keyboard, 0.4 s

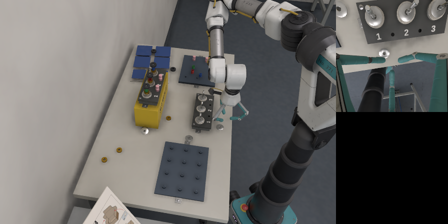R 276 1035 899, 2 100 7, 73 -7 68, 37, tips 0 -26 168, 21 12 169, -21 12 168. Base. Camera 1063, 1 74 67, 100 -2 0

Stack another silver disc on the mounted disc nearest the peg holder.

> a8 f6 s7 k2 q1 j1 z2 thumb 0 2 0 index -1 -2 0 middle 2 -2 0
